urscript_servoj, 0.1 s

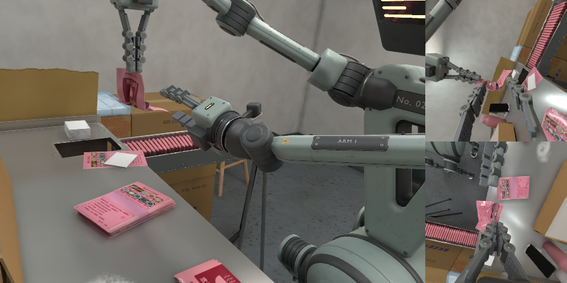R joints 122 43 -101 59 104 -112 -76, 613 -370 1019, 0 0 -100, 100 3 0, 2. L joints 98 13 -108 85 51 23 -13, 568 -270 953, 5 -100 1, -50 -4 -87, 50. Torso joints 233. Camera 891 308 1121, -56 -76 -34, -82 56 9
servoj([2.1335, 0.7523, -1.7563, 1.0248, 1.8225, -1.9558, -1.3181]) # right
rq_move(252) # right
servoj([1.7179, 0.2296, -1.8869, 1.4871, 0.8889, 0.4099, -0.2331]) # left
rq_move(145) # left
set_torso([0.233])

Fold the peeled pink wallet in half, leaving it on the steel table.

rq_move(254) # right
